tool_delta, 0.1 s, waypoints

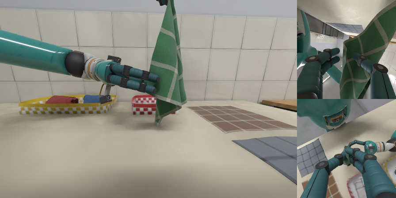R 48 -185 265, -21 82 -53, -92 1 38, 0, tips 0 -5 145, 12 4 146, -12 4 146. L 11 15 225, 91 22 -35, 32 14 94, 31, tips 0 24 146, 12 -24 147, -12 -24 147. Base. Head -3 12. Camera 935, 0 21 98, 100 0 0

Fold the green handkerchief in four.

R500499499501500499500t500512494i500491496m500491496 L500499501500500500489t500494500i500506500m500506500 B500500500 E500501
